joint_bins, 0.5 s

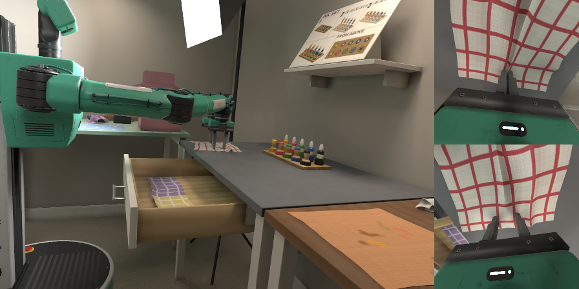R joints 87 4 -81 53 82 -95 -36, 735 2 818, -1 0 -100, 99 -11 -1, 38. L joints 87 23 -84 59 84 -93 -55, 762 184 813, 0 1 -100, -100 2 0, 2. Torso joints 461. Base. Camera 278 -1181 1040, 35 92 -17, 94 -34 8

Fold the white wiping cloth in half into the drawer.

127 128 128 128 127 129 128 88 128 128 128 128 128 128 128 5 128 128 128 128
